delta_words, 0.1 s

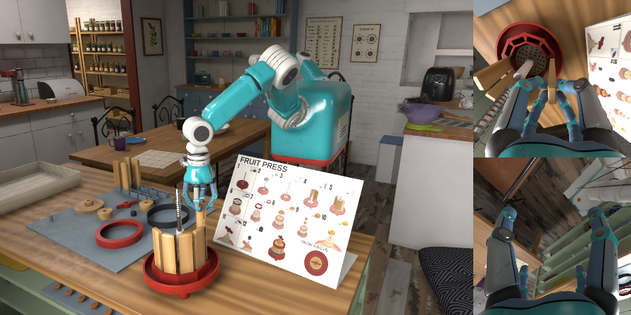R 107 314 1926, 0 100 0, -45 0 -89, 126, tips 0 -73 123, 72 0 123, 0 72 123, -72 0 123. L -101 436 894, 0 100 -1, 12 1 99, 14, tips 0 14 122, 14 0 122, 0 -14 122, -14 0 122. Base. Camera 632, 0 31 95, 100 0 0

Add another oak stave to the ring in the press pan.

R right 0 L left 3 down 10 near 4 tipaway 0 close 14t500487492i482502490m498520488r520502488 B500500500
